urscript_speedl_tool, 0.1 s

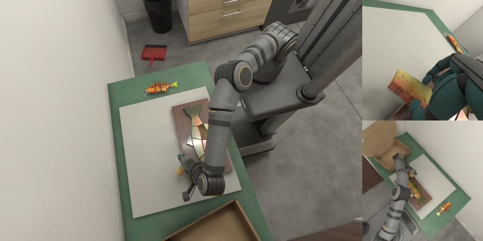R -38 770 129, -9 100 -3, -51 -2 86, 18, tips 14 18 91, 14 59 92, 5 38 53. Base. Camera 838, -6 92 39, 100 7 0

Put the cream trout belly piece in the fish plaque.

speedl(in_tool([-0.081, 0.079, -0.020, -0.14, -0.02, 1.17]), a=5)
rq_move(245)
set_thumb([0.000, 0.000, 0.000])
set_index([0.000, 0.000, 0.000])
set_middle([0.000, 0.000, 0.000])
set_base([0.000, 0.000, 0.00])
